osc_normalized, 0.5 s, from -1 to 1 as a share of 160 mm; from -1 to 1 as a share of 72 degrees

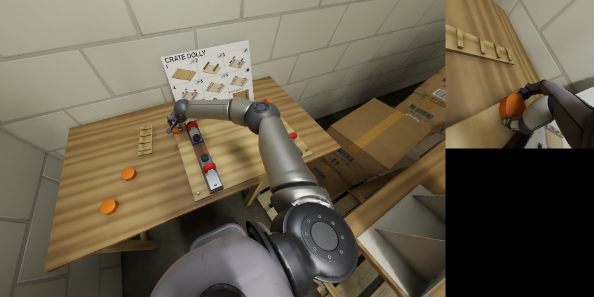R 639 -8 33, 1 0 -100, 91 41 0, 42, tips 14 12 104, 20 66 105, 5 67 105, -8 36 47. Base. Head -23 57. Camera 115 -28 592, 50 -21 -84, -39 -92 0

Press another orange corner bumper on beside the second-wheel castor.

[-0.004, 0.000, -0.073, 0.000, 0.000, 0.000, 0.34, 0.000, 0.010, -0.006, -0.002, -0.007, -0.003, 0.000, 0.000, 0.000, 0.000, 0.000, 0.000, 0.000, 0.000, 0.000, 0.000, 0.000]
